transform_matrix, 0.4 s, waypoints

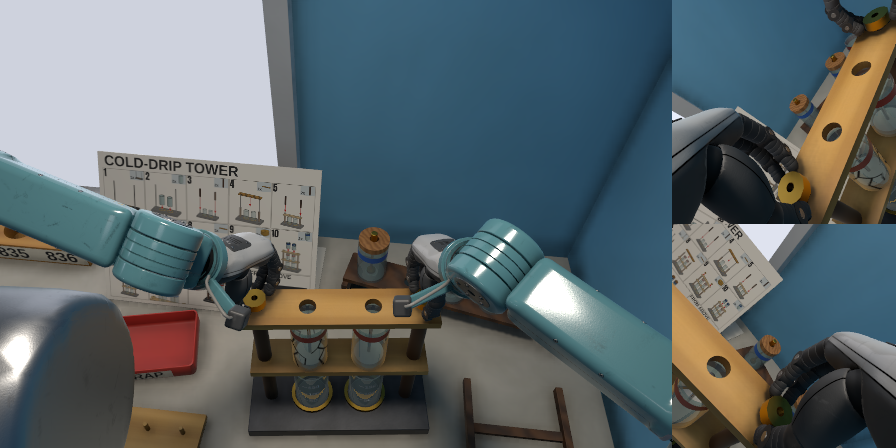R 438 -292 309, 0 0 -100, 97 25 0, 30, tips 17 24 124, 24 68 125, 6 70 125. L 408 -67 310, 0 0 -100, -94 35 0, 28, tips 14 -25 123, 24 -68 125, 6 -68 124. Base. Camera 15 -220 894, 68 8 -73, 12 -99 1
right matrix: -0.247 0.969 -0.005 0.438 0.969 0.247 0.003 -0.292 0.004 -0.004 -1.000 0.309; gripper: 0.030; thumb: 0.017 0.024 0.124; index: 0.024 0.068 0.125; middle: 0.006 0.070 0.125
left matrix: -0.351 -0.936 0.001 0.408 -0.936 0.351 0.002 -0.067 -0.003 0.000 -1.000 0.310; gripper: 0.028; thumb: 0.014 -0.025 0.123; index: 0.024 -0.068 0.125; middle: 0.006 -0.068 0.124
base: 0.000 0.000 0.000

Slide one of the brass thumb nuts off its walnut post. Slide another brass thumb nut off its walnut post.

right matrix: 0.560 0.829 -0.003 0.440 0.829 -0.560 0.005 -0.293 0.003 -0.005 -1.000 0.309; gripper: 0.023; thumb: 0.015 0.028 0.125; index: 0.024 0.066 0.126; middle: 0.006 0.066 0.126
left matrix: -0.593 -0.805 0.003 0.409 -0.805 0.593 0.003 -0.067 -0.004 -0.001 -1.000 0.310; thumb: 0.015 -0.022 0.124; index: 0.024 -0.065 0.126; middle: 0.007 -0.065 0.125
